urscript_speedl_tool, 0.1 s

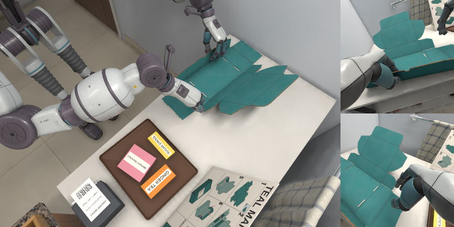R 72 729 427, 11 94 32, 82 9 -56, 40, tips 21 27 153, 29 87 155, 6 88 154. L 184 781 698, -11 96 -25, -78 7 62, 0, tips 21 -57 150, 29 -72 153, 6 -77 154. Base. Camera 820, 0 89 45, 100 0 0

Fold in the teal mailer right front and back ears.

speedl(in_tool([0.014, 0.088, -0.016, 0.13, 0.12, -0.13]), a=5) # right
rq_move(169) # right
set_thumb([0.000, 0.000, 0.000]) # right
set_index([0.000, 0.000, 0.000]) # right
set_middle([0.000, 0.000, 0.000]) # right
speedl(in_tool([-0.012, 0.001, 0.037, 0.00, 0.00, 0.00]), a=5) # left
rq_move(255) # left
set_thumb([0.000, 0.000, 0.000]) # left
set_index([0.000, 0.000, 0.000]) # left
set_middle([0.000, 0.000, 0.000]) # left
set_base([0.000, 0.000, 0.00])
